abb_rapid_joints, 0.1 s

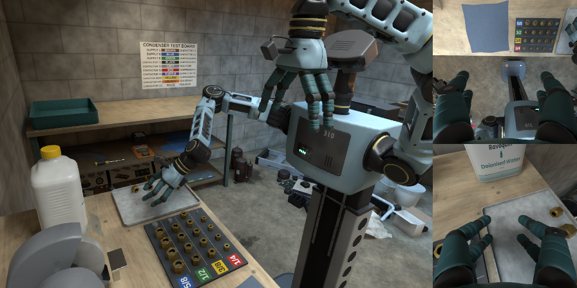R joints 105 46 -121 107 -136 64 7, 606 -250 75, 68 -23 -70, -32 -95 0, 43, tips 19 -30 131, 19 29 131, -19 29 131, -19 -29 131. L joints 156 15 -132 59 -30 111 -59, 443 158 452, 0 0 -100, 0 -100 0, 112, tips 19 66 131, 19 -66 131, -19 -66 131, -19 66 131. Torso joints 713. Base. Camera 819 489 581, -49 -78 -38, -86 52 5
T_ROB_R: MoveAbsJ [105.2,46.4,-121.3,106.6,-135.8,64.4,7.1], vmax, fine, tool0;
T_ROB_R: g_MoveTo 43.1;
T_ROB_R: Set_thumb [18.6,-29.9,131.1];
T_ROB_R: Set_index [18.6,29.4,130.8];
T_ROB_R: Set_middle [-18.6,29.3,131.1];
T_ROB_R: Set_ring [-18.6,-29.5,131.0];
T_ROB_L: MoveAbsJ [156.0,15.2,-132.4,59.5,-29.7,111.3,-58.9], vmax, fine, tool0;
T_ROB_L: g_MoveTo 111.7;
T_ROB_L: Set_thumb [18.6,66.1,131.0];
T_ROB_L: Set_index [18.6,-66.1,131.0];
T_ROB_L: Set_middle [-18.6,-66.1,131.0];
T_ROB_L: Set_ring [-18.6,66.1,131.0];
Set_torso [713.5];
Set_base [0.0,0.0,0.0];

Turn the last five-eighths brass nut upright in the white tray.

T_ROB_R: MoveAbsJ [104.3,44.8,-122.6,105.9,-138.9,75.6,19.4], vmax, fine, tool0;
T_ROB_R: g_MoveTo 43.2;
T_ROB_R: Set_index [18.6,29.3,130.6];
T_ROB_R: Set_middle [-18.6,29.2,131.2];
T_ROB_R: Set_ring [-18.6,-29.1,131.4];
Set_base [-0.1,0.0,0.0];
